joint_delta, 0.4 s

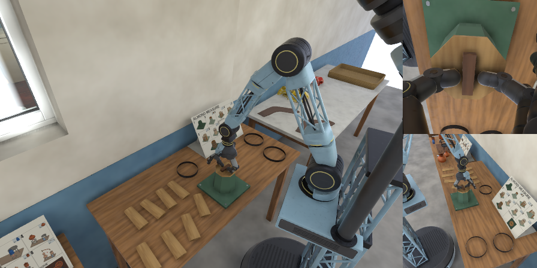R joints 2 24 -4 133 4 23 7, 522 -43 159, 0 0 -100, 96 -28 0, 24, tips 0 -26 157, 30 100 173, 0 22 159, -30 100 174. Torso joints 558. Base. Camera 166 912 1130, 38 -71 -59, -88 -48 2

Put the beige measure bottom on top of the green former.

R500501500500500499500517t500492502i500523486m500509501r500523485
